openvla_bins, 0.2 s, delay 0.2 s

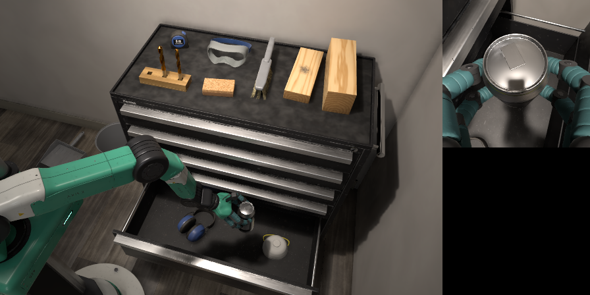R 89 252 1293, 76 37 54, 6 78 -62, 57, tips 19 -37 146, 18 36 146, -18 35 146, -18 -35 146. Camera 1552, -1 -62 -78

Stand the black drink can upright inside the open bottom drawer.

128 128 128 128 128 128 85 128 128 128 128 128 128 128 128 128 128 128 128
